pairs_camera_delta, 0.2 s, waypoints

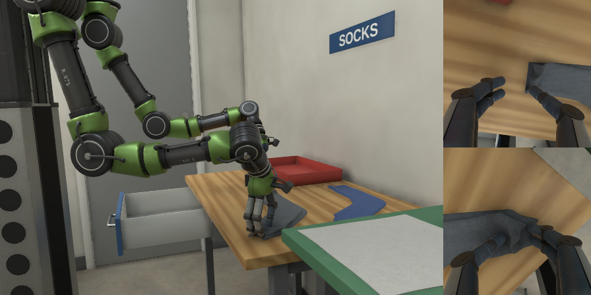R 105 201 816, 5 99 13, -59 14 -80, 38, tips 0 -28 145, 12 27 147, -12 27 147. L 139 102 1174, 5 99 13, 34 11 -93, 39, tips 0 28 145, 12 -28 146, -12 -27 146. Base. Camera 1131, -5 -99 -13

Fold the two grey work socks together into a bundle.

R: position x=+3 y=+2 z=+5 rotation rx=-0.2 ry=-0.4 rz=+0.2 grip=-12 thumb thumb_x=+0 thumb_y=+6 thumb_z=+0 index index_x=+0 index_y=-7 index_z=+0 middle middle_x=+0 middle_y=-8 middle_z=+0 | L: position x=+1 y=+1 z=-1 grip=+1 index index_x=+0 index_y=-1 index_z=+0 middle middle_x=+0 middle_y=+0 middle_z=+0 | base forward=+0 left=+0 turn_left=+0.0
